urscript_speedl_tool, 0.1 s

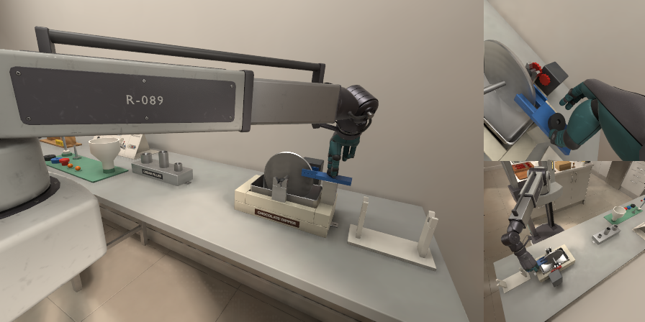R 288 234 661, 1 100 0, 29 -1 96, 49, tips 16 12 123, 24 76 123, 7 76 123, -9 32 78, -18 32 70. Base. Camera 416, 1 31 95, 100 -3 0

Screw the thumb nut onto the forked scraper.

speedl(in_tool([0.000, 0.000, 0.000, 0.00, 0.00, 0.00]), a=5)
rq_move(163)
set_thumb([-0.004, 0.013, -0.005])
set_index([0.000, 0.000, 0.000])
set_middle([0.000, 0.000, 0.000])
set_ring([0.000, 0.000, 0.000])
set_little([0.000, 0.000, 0.000])
set_base([0.000, 0.000, 0.00])
